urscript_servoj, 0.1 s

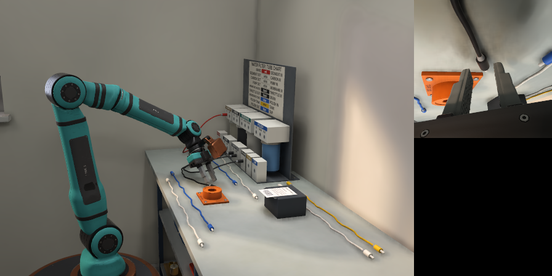R joints -16 -14 131 -42 63 100, 511 -14 36, 25 -55 -79, 91 42 -1, 29. Camera -33 -1621 623, 30 92 -24, 95 -31 0
servoj([-0.2722, -0.2424, 2.2948, -0.7403, 1.1032, 1.7531])
rq_move(188)

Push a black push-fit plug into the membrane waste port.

servoj([-0.2601, -0.2325, 2.3227, -0.7755, 1.0587, 1.7722])
